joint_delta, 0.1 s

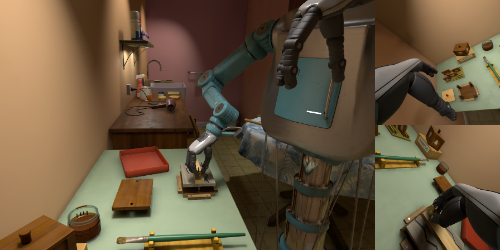R joints 35 47 -80 117 2 -74 86, 367 -184 895, 0 0 -100, 100 -9 0, 9, tips 16 34 124, 24 59 125, 6 57 125. L joints 68 51 -39 124 60 -106 53, 445 247 1254, 0 0 -100, -100 0 0, 96, tips 15 12 123, 21 -106 124, 4 -106 125. Torso joints 452. Base. Camera 766 469 1279, -46 -85 -28, -88 47 1

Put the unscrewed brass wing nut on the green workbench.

R503496504505505487500491t500506499i499498499m500497499 B500500500
